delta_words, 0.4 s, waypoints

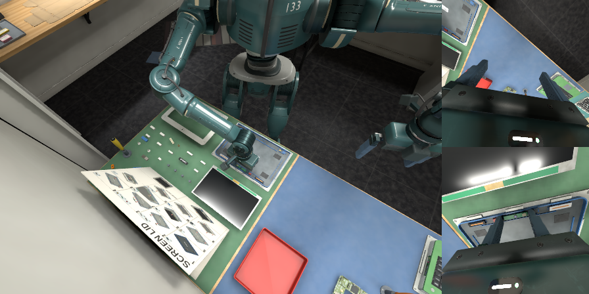R 51 778 325, 1 100 0, -80 1 60, 54. L 411 510 231, 0 100 0, 97 0 -23, 110. Base. Camera 802, -4 88 47, 100 4 0

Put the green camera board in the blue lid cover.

R up 3 tipleft 1 open 1 L down 1 near 1 B500500500
